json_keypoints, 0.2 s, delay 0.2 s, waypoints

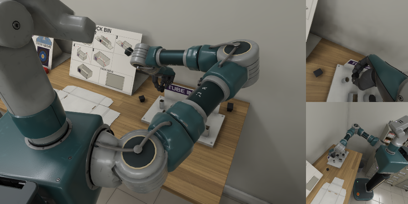R 564 -123 994, 1 1 -100, 81 -59 0, 11, tips 15 32 124, 24 55 125, 6 61 125, -10 43 56, -22 41 51. Base. Camera -166 -248 1567, 73 17 -66, 19 -98 -4
{"arm": {"points": [563.1, -123.1, 1113.9, 551.4, -113.4, 993.9, 576.6, -131.6, 994.0], "thumb": [14.5, 31.7, 123.6], "index": [23.7, 54.7, 124.8], "middle": [5.8, 61.0, 125.1], "ring": [-9.9, 42.7, 55.8], "little": [-22.0, 41.4, 50.7]}, "base": [0.0, 0.0, 0.000]}

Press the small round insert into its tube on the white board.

{"arm": {"points": [558.5, -125.2, 1084.0, 550.0, -118.4, 964.1, 567.0, -130.7, 964.0], "thumb": [17.0, 52.7, 116.6], "index": [21.7, 44.5, 121.2], "middle": [5.3, 48.6, 119.3], "ring": [-10.1, 41.8, 56.7], "little": [-21.6, 41.4, 50.7]}, "base": [-1.0, 0.3, 0.000]}
